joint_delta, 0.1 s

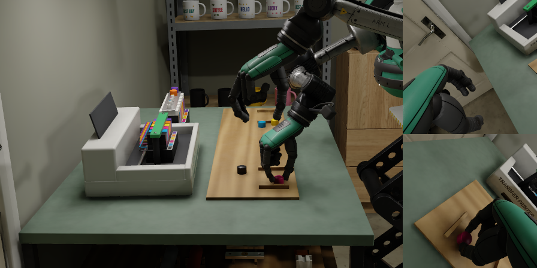R joints 73 -1 -90 97 28 -87 80, 391 188 28, 0 0 -100, 95 30 0, 8, tips 15 29 124, 16 61 125, 6 44 70, -10 40 62, -21 40 56. L joints 106 102 -79 119 86 -72 18, 430 429 247, 0 0 -100, -100 0 0, 43, tips 15 -18 125, 24 -76 125, 6 -76 125, -10 -40 66, -21 -39 59. Torso joints 225. Base. Camera 433 1466 528, 10 -95 -29, -99 -9 -4

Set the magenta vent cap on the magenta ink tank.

R501502501502501500499492t501518495i502484494m500500497r500500497l501499499 L500500500500500500500499t500500500i499500500m500499500r500500500l500500500 B500500500
